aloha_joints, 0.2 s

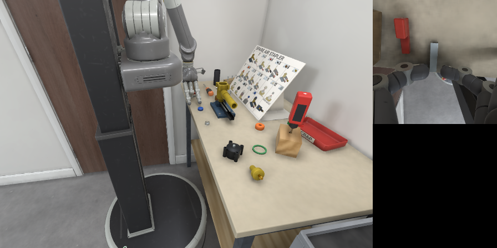R joints -77 49 -25 127 57 22 84, 294 302 829, 0 -5 -100, -2 -100 5, 17, tips 0 -21 158, 30 119 162, 0 19 160, -30 123 159. Torso joints 860. Base. Camera 2 -681 1295, 23 81 -54, 96 -28 -1
[-1.344, 0.857, -0.430, 2.222, 1.001, 0.383, 1.463, 0.11, 0.000, -0.021, 0.158, 0.030, 0.119, 0.162, 0.000, 0.019, 0.160, -0.030, 0.123, 0.159, 0.860, 0.000, 0.000, 0.000]

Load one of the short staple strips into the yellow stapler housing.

[-1.344, 0.856, -0.430, 2.223, 1.001, 0.383, 1.462, 0.05, 0.000, -0.016, 0.158, 0.030, 0.124, 0.157, 0.000, 0.014, 0.160, -0.030, 0.125, 0.157, 0.861, 0.000, 0.000, 0.000]
